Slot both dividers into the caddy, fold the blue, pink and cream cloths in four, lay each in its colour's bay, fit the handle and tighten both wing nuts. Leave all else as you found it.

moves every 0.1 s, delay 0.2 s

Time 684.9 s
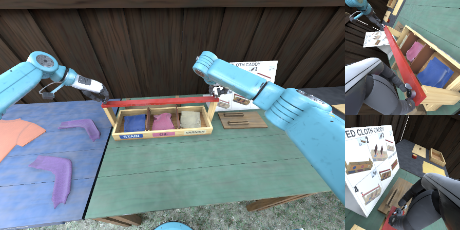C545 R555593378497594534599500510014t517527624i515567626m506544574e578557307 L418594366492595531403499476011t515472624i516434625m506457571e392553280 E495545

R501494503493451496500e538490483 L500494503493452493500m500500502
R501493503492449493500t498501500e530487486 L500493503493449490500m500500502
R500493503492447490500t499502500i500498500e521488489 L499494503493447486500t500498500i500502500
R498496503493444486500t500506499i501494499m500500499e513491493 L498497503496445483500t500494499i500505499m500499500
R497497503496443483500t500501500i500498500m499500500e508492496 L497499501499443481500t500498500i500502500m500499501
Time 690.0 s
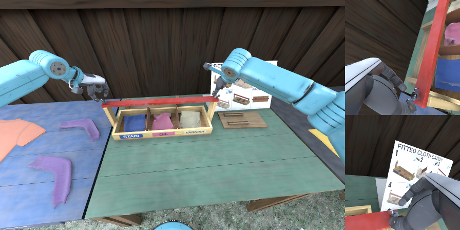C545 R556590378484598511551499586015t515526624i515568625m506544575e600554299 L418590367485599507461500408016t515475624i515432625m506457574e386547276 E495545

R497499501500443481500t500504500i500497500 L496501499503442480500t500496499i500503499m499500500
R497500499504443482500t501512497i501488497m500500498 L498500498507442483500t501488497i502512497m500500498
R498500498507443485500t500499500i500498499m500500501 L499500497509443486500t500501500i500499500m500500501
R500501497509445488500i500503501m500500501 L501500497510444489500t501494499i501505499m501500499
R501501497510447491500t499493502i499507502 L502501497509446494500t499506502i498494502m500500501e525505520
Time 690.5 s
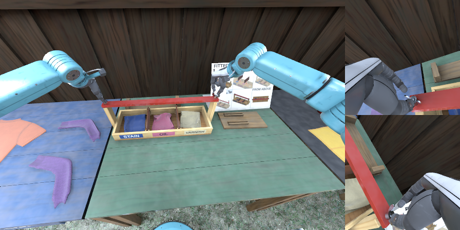C545 R555590378512599507451500587002t516534623i516560624m506544573e604550296 L418590367514598511560501420003t516466622i517440623m506457573e388549278 E495545

R502501498509449494500 L503501498508449497500m500500501
R503500499507450497500 L503501499505450499500
R503501499504451499500 L504501500501450500500
R501503500502458500500 L504504500499458500500i500499500
R500511500501476500500 L503512500499477500500
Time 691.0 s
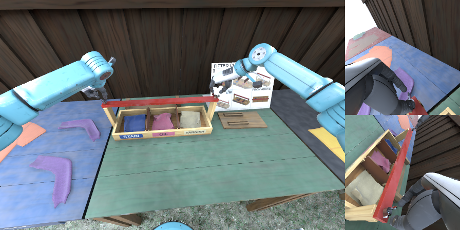C545 R556590378504594533401500511012t515527625i515566625m506544574e603553296 L418590367499594534600500503010t515471624i515435625m506457574e402553288 E495545

R499515500500500500500 L500516499500500501500e500504500
R499510500499525499500e523505486 L498510499500525501500
R498502500498542499500 L497503499500542500500
R497499499496548501500 L497500499497548500500
R497500501494548503500 L497500501495549501500
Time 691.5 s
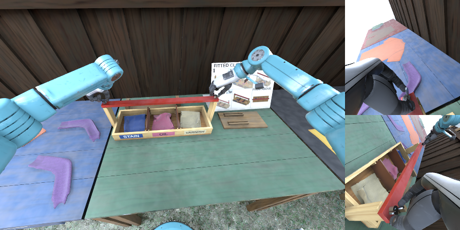C545 R555595378503594533400501506012t515527625i515566626m506544574e599555299 L418594367497594534600501508011t515472624i515434625m506457575e410554292 E495545

R498500503492549506500i500499500 L498500503492550502500t499500500
R499499503491552509500t501501500e496502502 L498499502490553505500e474491480
R501499503491555513500t502501500 L499499503490556509500t498500500
R502499502493557517500 L501499503491557514500
R502499501496558519500 L502499502494558517500
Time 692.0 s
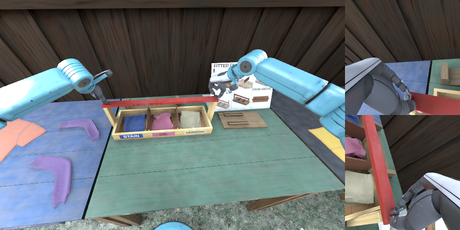C545 R555595378514599509444500583013t514527625i515566626m506544574e604553295 L418595367514598513567500425012t517472625i515434625m506457575e390552279 E495545

R503500500500558520500t502502499 L502498501497558519500t497500500e495492495
R502500498503557518500 L502499500501557518500
R500500497506555515500 L501499499504555516500
R499501497507553512500t503502500e482506509 L500500498507553514500t497500499
R498500497508551508500 L499500498508551510500
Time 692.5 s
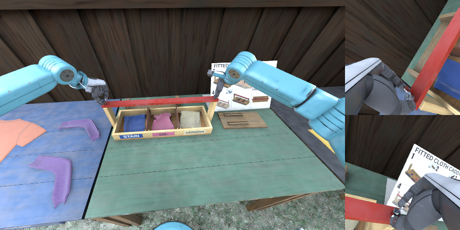C545 R556594378487599505534499594012t514527624i515566626m506544574e601557297 L418595367490599502479500402012t516473625i515434625m506457575e387549277 E495545

R498500498507549505500e466502517 L498500498508549507500
R497501498505548503500 L497499499506547504500
R496500499502546501500 L497500500504546502500t499498500i500503500
R496500500500544500500e443492518 L498500501502545500500t501494499i501507498m500500498
R497501500499533499500t503500500e456488511 L499500500502533500500t502490498i502511497m500500497
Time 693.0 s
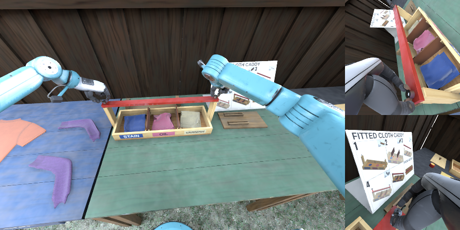C545 R556594378492594533598500522011t515528624i515566626m506544574e587559304 L418594366488595530406499465013t514473624i515433625m506457575e387552276 E495545

R499500499499516499500 L501499500501515500500m500500497
R500500499 Lt500497499i500504499m500500497
Lt499503501i499500500m500500497
Rt502500500 L499500500500500500500i500499500
R501499500500489500500t502497500i500502500 L500499500500489500500t499501500m500500499
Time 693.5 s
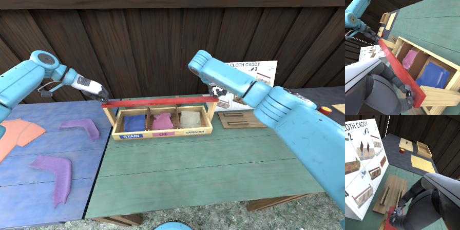C545 R555595378505594533599500484011t516528624i515566626m506544574e570557308 L418594367501594534400500502003t516466623i516439624m506457571e397552285 E495545

R502497500500472500500t501497500 L501497500499472500500t501498499i501501500m500500502
R504495500500460500500t500497500 L503495500498460500500t501498499i501500500e471496474
R504494500498455500500t498499500 L504494501496455498500t501501500i500498500
R503495501495453498500t498500500 L503493502495454496500t500505501i499496501m500500502
R501494503493452496500e537491484 L501494503494452493500t499506502i499496501m500500502
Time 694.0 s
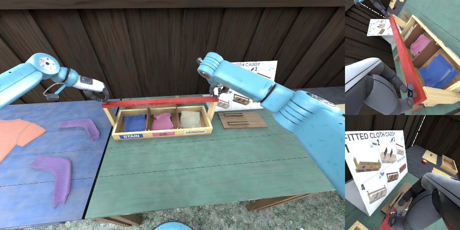C545 R556593378492594532596499527015t517525624i516567626m506544574e583558305 L418593367486595529408499460004t516467623i517438624m506457571e389552278 E495545

R500493504492449493500e529487487 L500494503493449489500t499505501i499497501m500500502
R499494503492447490500t499503500i499498500e521487490 L499494503493447486500t499501501i499499500m500500502e505500505
R498496503493445486500t500504499i500495499m500500499 L498496502495445483500t499500500i499500500
R498498503495443483500t500502500i500499500m499500500 L497499501499443481500
R497499501499442481500m500500501 L497500499503442481500i500501500
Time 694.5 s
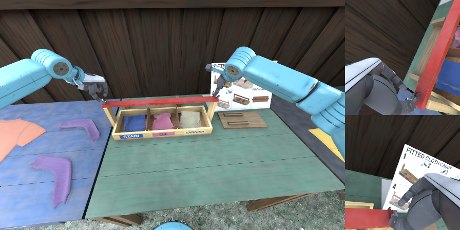C545 R556590378485599509546499589015t515526624i515567626m506544574e601553298 L418590367487599505466500406012t515473624i515433625m506457573e387548276 E495545

R497500499504442482500m500500501 L497501498506442482500
R498500498507443484500 L499501497509443485500e508505507
R499501498509445487500 L500501497510444488500
R500501497510447491500 L501500498510446493500
R502501497509449494500 L502501498508448496500
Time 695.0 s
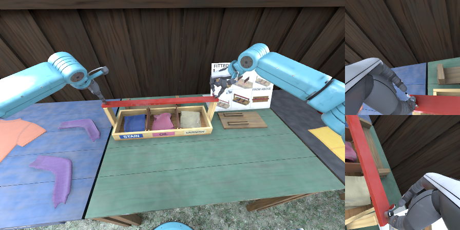C545 R555590378514598512437500578012t515528624i516566626m506543575e604551296 L418590367515597516572501431012t515472624i515434625m506457574e389551278 E495545

R503500499507450496500 L504501499505450499500e542502529
R503501500504450498500 L504501500502450500500e551498530
R502502500503455500500 L504502500500455500500e554496528
R500509500502473501500 L503510499499473500500
R499515500500495500500 L501515499499495501500
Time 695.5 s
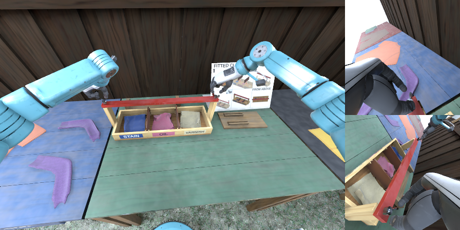C545 R556590378502595532400501506012t515528624i516566626m506543575e601553298 L418590367497594534600500508012t515472624i515434625m506457574e407553291 E495545

R498512500499520499500 L498512499499520501500
R498504500498539499500e531502481 L497505500500539500500
R498500499497547501500 L496501499498548500500
R497498501495548503500 L497500500495549500500e455496471
R498499503493549505500 L498500502493549502500
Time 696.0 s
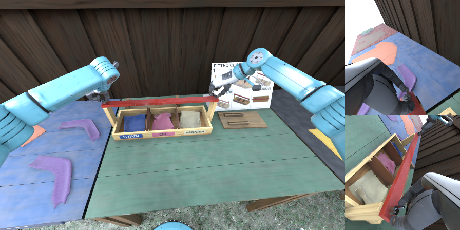C545 R556595378507595531402501520012t515528624i516566626m506543575e601555297 L418595367501594533600501495012t515472624i515434625m506457574e406555290 E495545

R499499503491552508500i499499499e497501502 L499499503491552505500
R501499503491554512500 L499499502490556508500
R502499503492556516500 L501499503491557513500e487490489
R502499501495558519500t501501500 L502498503493558516500
R503499500499558520500 L502498501496558518500t498500500
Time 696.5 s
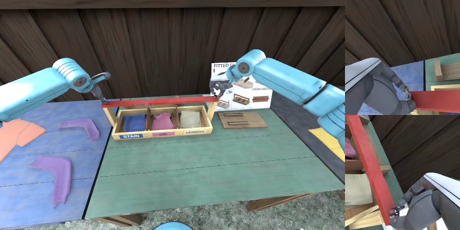C545 R556595378511599505458500591013t515527624i515566625m506544575e604554296 L418595367513599508554500416012t516472624i515434625m506457574e389552278 E495545

R503500499503557519500i500499500 L502499500500558519500
R501500497506555516500t502502500 L501500499504556517500t497500500
R500501496507553513500 L501500498506553514500
R498501497507551509500e476503513 L499500498507551511500e496502496
R497501498507550505500t503502500 L498500498508549507500
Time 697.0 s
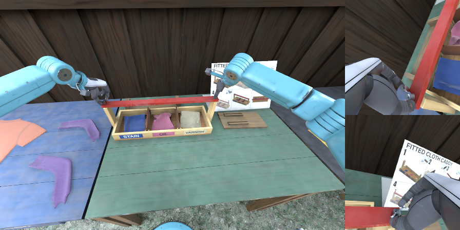C545 R556595378483598513556499583012t514527625i515565625m506544575e600558297 L419595367484598508455500411012t516472624i515434625m506457574e387550276 E495545

R497500498506549503500i500500501 L498500499507548505500
R496500499503546501500 L498500500505546502500
R496501500500545500500e445493516 L497499500503545500500i500501500
R497500500499528500500t503499500i500502500e464489511 L499499500501528500500t498502500i500499500
R500497500499494500500t503498499 L501496501500495500500i500499500
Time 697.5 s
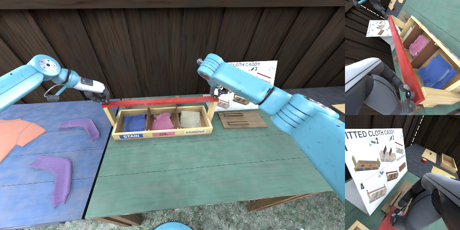C545 R556594378497594534600500509011t514528625i515566626m506544575e583560305 L418595366492594532403499477012t515472624i515434625m506457574e389553278 E495545

R504495500500468500500t503497499 L503494501499468500500t499502500i500498500
R504495499498457499500 L504493500497457498500t500501500i500499500
R502495500495453498500t500499500e546494483 L503494501495454496500t501500500e486487488
R501495502493451496500t498499501e541490483 L501494503493452494500
R501494503492449494500t498500501e532489485 L500493503493450490500t501500500
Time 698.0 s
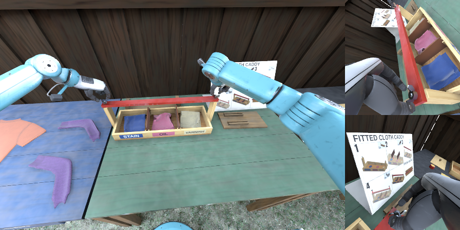C545 R556593378490594531595500531014t517526624i515567626m506544575e587558304 L418593367486595528410499456015t513474624i515432626m506457574e387552277 E495545

R500494503492447491500i500498499e523489488 L500493503493447487500t501498500i500502500e504500504
R498495503493445487500t499502500i500496499m500500499 L498496503495445483500t501495499i500505499m500500499
R497498502495443483500t500502500i500499500 L496500501498443481500t501498500i500502500m499500500
R497500501499442481500t500502500 L496500500502442481500
R497499499502442481500 L498500498505442481500m500500501
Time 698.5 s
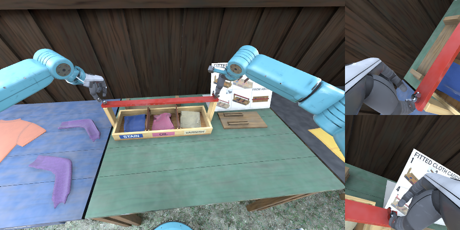C545 R556590378491600503521499598013t515526625i515565625m506544574e602553297 L418590367495600501492501400011t515472624i515435625m506457574e387548277 E495545

R498500498506443483500 L499500497508443484500
R499500498509444486500 L499501497510443488500e513505511
R500501497510446490500 L501501498510445492500
R501500498509448494500 L503501498509448496500
R503502498507450496500 L503502498506450498500
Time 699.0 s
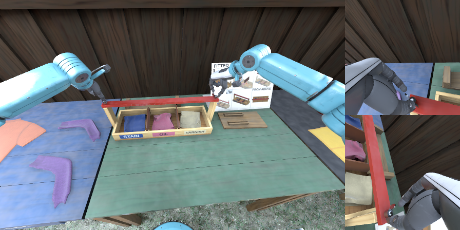C545 R555590378515598514433500574012t515528625i515566626m506544574e605552296 L418590367515597518577500436012t515472624i515434626m506457575e391552279 E495545

R503501499505451498500 L503501500502450500500e549500529
R502501500503453500500 L504501500500453500500
R501508500502468500500 L504508500499469501500
R499515499501487500500 L502516499499487500500
R499512499 L499513499
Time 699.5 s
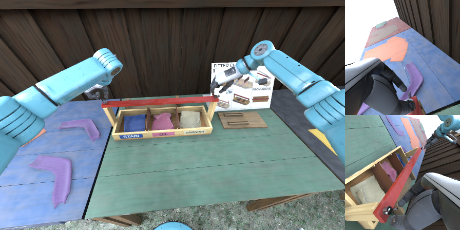C545 R556591378495594534401499487012t515528625i515566626m506544574e598553299 L418590367491594533596499527012t515472624i515434626m506457575e412553293 E495545

R500504500
L500501500
hold
R500500500500502499500 L500500500500503500500
R499500500499518499500e518500490 L499500500500518500500
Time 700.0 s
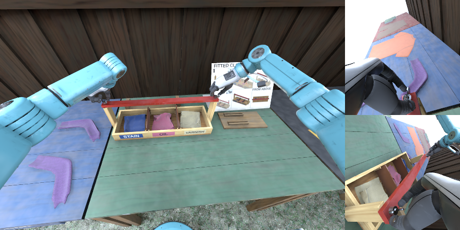C545 R556595378493594534402500481012t515528625i515566626m506544574e595555301 L418595366489594532595500532012t515472624i515434626m506457575e417555294 E495545

R498501500498537500500 L497500500500536500500e454500479
R496500499497546501500 L496500499499546500500
R496500501495548503500 L497500501496549501500
R498500503493548505500 L497500503494549502500
R499499503492551508500e499501500 L498500503492552504500t498499500e470492477
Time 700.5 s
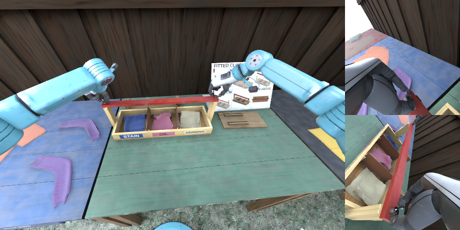C545 R555595378509595530403501525012t515527625i516566626m506544574e604554296 L418595367503594533599500489012t516473625i515434626m506457575e402555288 E495545

R500499503491554511500 L499499503490555508500
R501499502492556515500i499500499 L500499503490557512500
R502499502494558518500t501502499 L501499503492557516500
R503500500498558520500 L502499501496558518500t497500500
R503500498502558520500 L502499500499558519500t497500499e496493497
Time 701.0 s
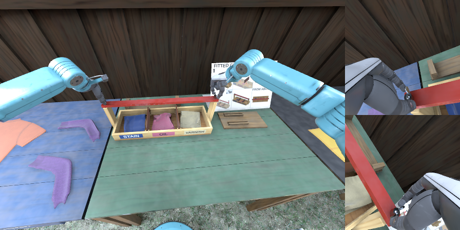C545 R555595378506600502474499597013t514527625i515566625m506544574e603555296 L418595367509600504538500408012t517472625i515434626m506457575e388552277 E495545

R501500497505556517500t501503500i500499500 L501499499503556517500
R500500497507554513500t502507499i501494499m500500499e484508508 L500499499506553515500t497500499
R499501497508552510500t502512497i502489497m500500497e478503512 L499500499508551511500t497500500
R498500498507550506500t503513497i502489497 L499500499508549508500t497500500
R498500498506549503500t502508498i501495499m500500497 L498500499507548505500t497500500
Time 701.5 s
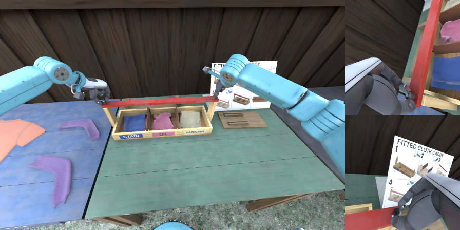C545 R556595378482597518569500573009t514530624i515563624m506544573e599559298 L418595367482598513442500419012t516472624i515434626m506457575e386550276 E495545

R497501499503547501500t502503500i500501501m500500497 L498500500505546503500t497500500
R497501500500545500500t502500500i499503501m500500497e446495517 L497500500503545501500
R498500500499534500500t501499500m500500499e458487513 L499499500502534500500t498502500i500498500
R500499499499502500500t501500500i500500499m500500501 L501497501500502499500t499502500
R502496499500472500500t500499500m500500502 L503495501498472500500t500502500
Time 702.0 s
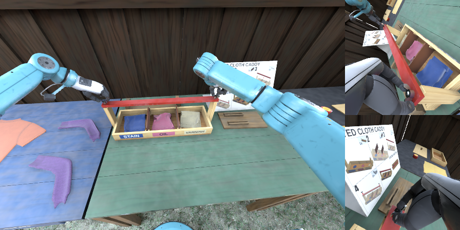C545 R555594378501594534600500498001t513535623i516559624m506544569e578560306 L418595367496594533401500489013t513473624i515433626m506457575e391553280 E495545

R504495499499457499500t500499500i501500500e551498485 L504494500497458499500t501501500
R503494501496454498500t500496500i500503501m500500501e548493483 L504493501496454497500t502500500
R502494502494452497500t501494501i499506502m500500502e542491483 L501494503494452494500
R501494503492449494500t501494501i498506501m500500502 L500494503493450491500
R500494503491447491500t501498501i499503501m500500502 L500493503493448488500t501499500i500502500
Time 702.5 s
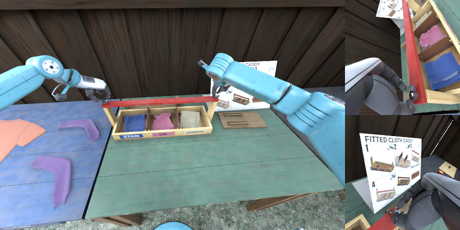C545 R556593378487595529590499544003t513533623i517560623m506544570e591557303 L418593367483595524417499445016t514475624i515432626m506457575e386551276 E495545

R498495503492445487500t501499501i499502501m500500502 L499495502494445484500t501497499i500503499m500500499
R497497503494444484500 L497498502497443481500t501499500i500501500
R497499502498443482500 L496500500501443480500t500497499i500504499
R497499500502442481500e506492497 L497501499505442481500t501492499i501509498m500500498
R498500498506443483500m500500501 L498501498508442484500t501486497i502514496m500500497
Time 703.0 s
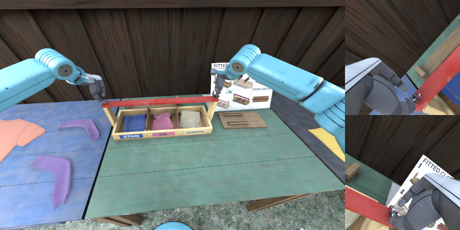C545 R555590378497600501504500600012t515528624i515566625m507544573e602552297 L418590367500600500509500400013t515473624i516434625m506457574e387548277 E495545

R499500497508444485500 L500501497510443487500t499503501i499497501m500500499
R500501497509446489500 L501501497510445491500t499506501m500500502
R501501498509448493500 L502501497509448495500t499508502
R503501499508449496500 L503501498506449498500
R503500499506450498500 L504500499503450499500
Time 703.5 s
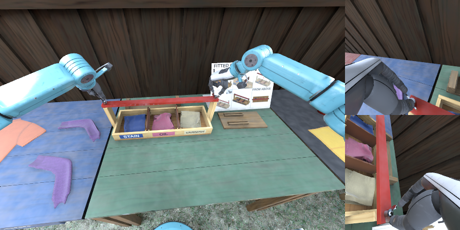C545 R555590378515597519422500563012t515528625i515566626m507543574e605551295 L418590367514596524586500449007t515469624i516438625m506457573e392552281 E495545

R503501500503451499500 L504501500500451500500e556495530
R501506500502465500500 L503507500499465501500
R499513500 L502515500
R499514499499511499500 L499514499500511500500
R498507500498533499500e527504483 L498507499500533500500
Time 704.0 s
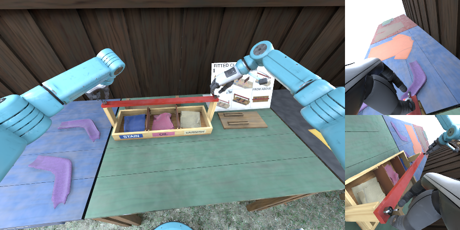C546 R556592378494594534402500483012t515528625i515566626m507543574e596553300 L418592366489594532595500531012t515472624i515435625m506456574e415553294 E495545

R497501500498545500500 L497501499499545500500
R497499500496548502500 L497500500496549500500
R498499502494548504500 L497500502494549501500e460493473
R498499503492550507500e499500501 L498500502492551504500
R500499503491553511500 L499499502490554507500
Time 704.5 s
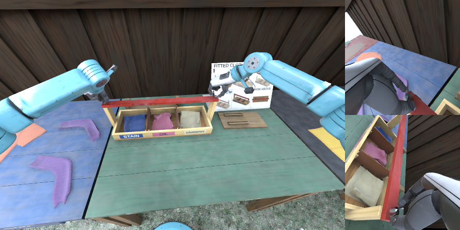C545 R555595378514596525411501546012t515528625i515566626m507543574e605554295 L418595367509595529594501467012t516473625i515435626m506456574e398556285 E495545

R501499503491556515500 L500499503490557511500
R502499502493558518500 L501499503492558515500t498499500
R502500500497558519500 L502499502495558518500t497499500
R503500499501558520500t502501500 L502499501498558519500e496492496
R502500498505556518500t503501499 L501499499502556518500t497500499
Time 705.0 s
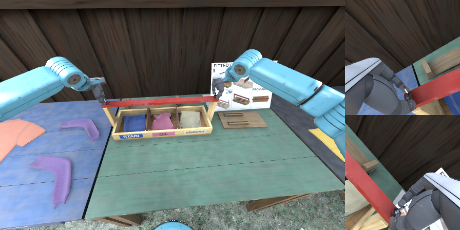C545 R556595378500600500491500600012t514527625i515566626m507543574e603555296 L418595367504600502522501402012t517472625i515435626m506456574e388552277 E495545

R500500497507554514500 L500499498506553515500t497500499
R499501497508552510500e479505511 L499500498507552512500
R498501497507550507500 L499500499507550509500t497500500
R497500498506549504500t503501500 L498500499507549506500
R497501499504548502500e453500519 L498500499506547503500
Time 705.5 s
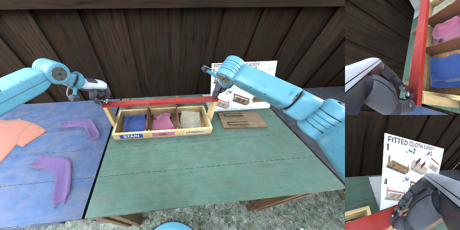C545 R556595378482596520572500569012t514528624i515566626m507543574e597559299 L418595367482597515437500422011t516472624i515434626m506456574e386551275 E495545

R496501499501546500500 L497500500504545501500
R497501500499541499500 L498499501502541500500t498500500
R498501499499526499500e464491509 L500499501501526499500
R499500499t503500501 L501499500500510499500t499500500
hold
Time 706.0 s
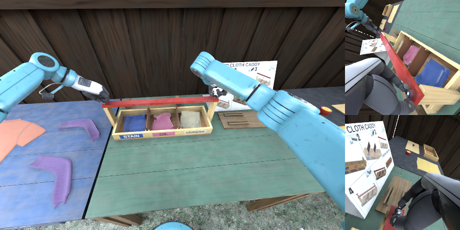C545 R555595378504594533599500488011t515528624i515566626m507543574e574559307 L418595367499594534400500498012t514472624i515434626m506456574e394553282 E495545

hold
Lt500499500
Rt501501500
R501499500500491501500t501498500i500502500 L501499500500491501500t501501499i501498499
R502497501500474501500i500503500 L502497501499474501500i501497499
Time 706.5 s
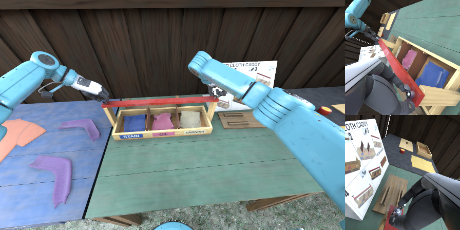C545 R555595378506594533599500484012t516528625i515566626m507543574e570557308 L418595367501594534400500502013t514473625i515434626m506456574e397553285 E495545

R503496501500461500500t500497500i500502500 L503495500498461500500i500498500e471498475
R504495500498456499500t499499500 L503494500497455498500t501501500e477492480
R503494501495453498500t498500500 L502493502495453495500e486489487
R501494503493451496500 L501493503494452493500
R500494503492449493500e531488486 L500494503493450490500
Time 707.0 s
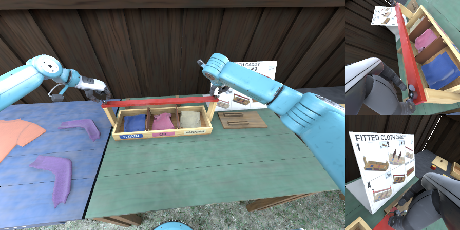C545 R556593378490595531594499533015t517525625i515568626m507544574e587558304 L418593367485595527411499454015t515474624i515432625m506456574e387552276 E495545

R499494503492447490500t500502500i500499500e523486489 L499494503493447486500t500499501i500502500
R499496503493445487500t500506499i500495499m500500499 L498496502495445483500t500498500i500503499
R497498503495443483500t500502500i500498500m499500500 L497499501498443481500t501489498i502512497m500500498
R497499501499443481500 L497500500502442481500t500497500i500502500m499500500
R497499500503443482500 L497500498506442482500t501491498i501507498m500500498
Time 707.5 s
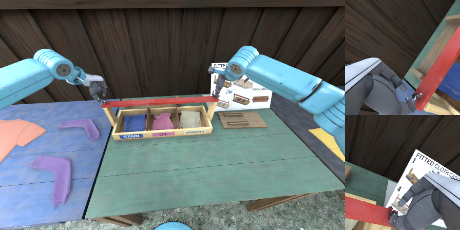C545 R556591378492600502518499598011t515529624i515566625m507544574e602553297 L418590367495600501494500400013t515473624i516434625m506457574e387547277 E495545

R498500498507443484500t500499500 L498501497509443485500t499504501i498495501m500500501e506504505
R499501498509444486500 L500501497511444488500i499496501
R500501497510446490500 L501501497510446492500
R502501498509449494500 L503501498508448495500
R503500499507450497500 L503501499505449498500e541502529
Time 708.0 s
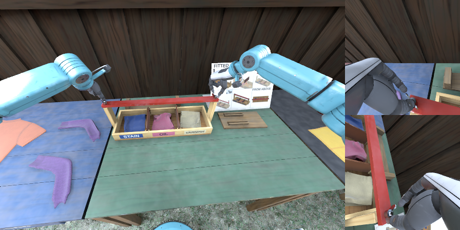C545 R555591378515597518424500565012t515528625i515566626m506544574e605552296 L418590367514596523583501445009t515471624i515436625m506457574e390550280 E495545

R503500499505450498500 L504501500502450500500i500499500
R502502500503454499500 L504502500500454501500
R500509500501471500500 L503510499499471501500
R499515499500492500500 L501516499499492500500
R499512499499518499500e517505489 L498512499500518500500e476499490
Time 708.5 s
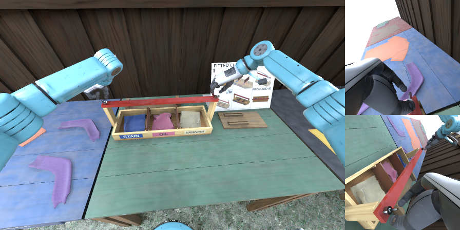C545 R556591378495594534401500486012t515528625i515566626m506544574e597553300 L418591367491594533596500528012t515472624i515435625m506456574e412551293 E495545

R498504500499538499500 L497504500500538500500e452493478
R497500500497547501500 L497501498498547500500e448494472
R497500501495548503500 L498501500495549500500
R498500503493548504500 L498500502493550502500
R499499503491551508500e498503501 L499500502491552505500
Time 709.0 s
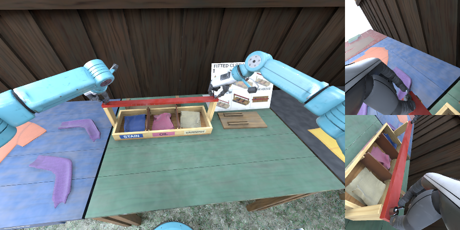C545 R555595378511595528406500535012t515528625i515566626m506544574e604555296 L418595367506595531598501479012t516472624i515434625m506456574e401551288 E495545

R500499503491554512500 L499499502490555508500
R502500503492557516500 L500499503490557512500t498500500
R502499502495558518500 L501498503493558516500
R502500500499558519500t501502499i499499499 L502498501496559518500
R502500498502558519500 L502499500500559519500t497499500e496495497
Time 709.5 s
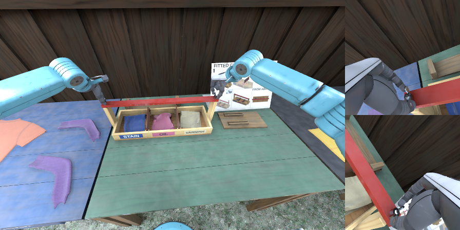C545 R556595379505600502476499597013t514527625i515566626m506544574e603555296 L418595367508600504537500407012t516473624i515434625m506456574e388549278 E495545

R501500497505556517500 L502499499504556517500
R500500497507553514500t503502500e485507507 L500499498506553515500
R499500497508550510500t502504500i500498500e478502512 L499500498507550511500
R498500497507548505500t502508499i501494499m501500497 L499500498508548508500
R497501498506547503500t503512497i502490497 L498500499507547505500t497500499
